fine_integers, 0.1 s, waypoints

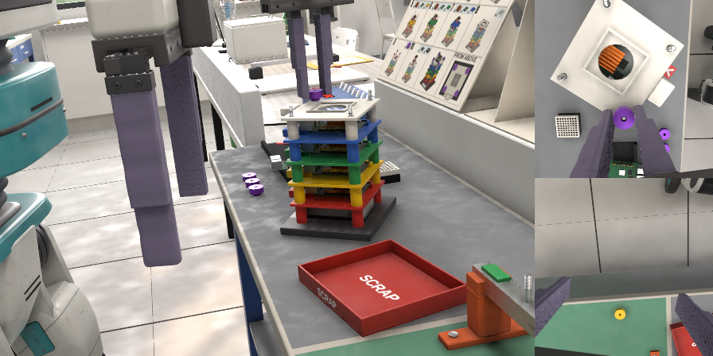R 403 -429 208, 0 0 -100, 0 100 0, 128. L 520 100 194, 0 0 -100, -94 -35 0, 25. Base. Camera 510 -901 379, -7 95 -30, 99 4 -11
40324,-42885,20788,17,31414,0,12800,51963,9979,19438,25761,-17966,2,2502,0,0,0

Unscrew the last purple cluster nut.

40316,-42896,20783,18,31413,-3,12800,51963,9976,19625,25767,-17957,3,2130,4,-36,-2
